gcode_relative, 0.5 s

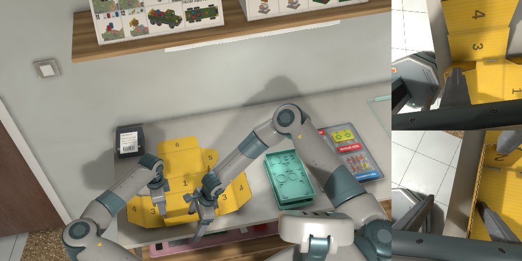R 531 126 21, 3 37 -93, 98 -18 -4, 96. L 607 214 91, -9 1 -100, 98 -20 -9, 0. Base. Camera -237 334 1473, 63 -21 -75, -40 -91 -7

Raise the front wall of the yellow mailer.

T1 G91 G1 X63.8 Y-13.7 Z-3.9
T2 G91 G1 X0.1 Y-0.4 Z0.4 A0.1 B0.1 C0.1 S0.0
